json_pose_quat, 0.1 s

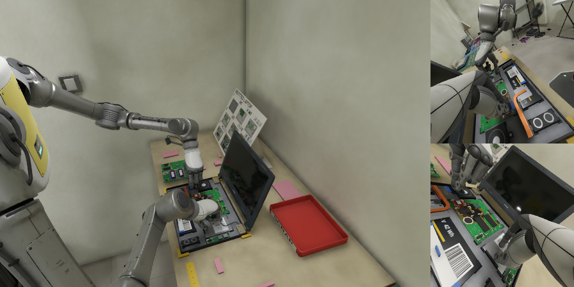R 518 -150 878, 10 2 -100, 98 17 10, 4, tips 16 36 134, 17 66 136, 7 47 80, -11 43 71. L 544 40 915, -10 -1 -100, 18 98 -3, 0, tips 18 -45 135, 18 -58 136, 7 -48 68, -11 -47 60. Base. Camera 248 -741 1602, 40 75 -52, 86 -50 -6
{"right": {"position": [0.518, -0.150, 0.878], "rotation": [0.030, 0.641, 0.766, 0.040], "gripper": 0.004, "thumb": [0.016, 0.036, 0.134], "index": [0.017, 0.066, 0.136], "middle": [0.007, 0.047, 0.080], "ring": [-0.011, 0.043, 0.071]}, "left": {"position": [0.544, 0.040, 0.915], "rotation": [0.048, -0.092, -0.995, 0.010], "gripper": 0.000, "thumb": [0.018, -0.045, 0.135], "index": [0.018, -0.058, 0.136], "middle": [0.007, -0.048, 0.068], "ring": [-0.011, -0.047, 0.060]}, "base": [0.000, 0.000, 0.000]}

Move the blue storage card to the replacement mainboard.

{"right": {"position": [0.517, -0.149, 0.869], "rotation": [0.032, 0.642, 0.765, 0.039], "gripper": 0.014, "thumb": [0.014, 0.027, 0.137], "middle": [0.007, 0.047, 0.081], "ring": [-0.011, 0.043, 0.072]}, "left": {"position": [0.540, 0.096, 0.914], "rotation": [0.051, -0.092, -0.994, 0.011], "thumb": [0.024, -0.085, 0.112], "index": [0.027, -0.019, 0.111]}}
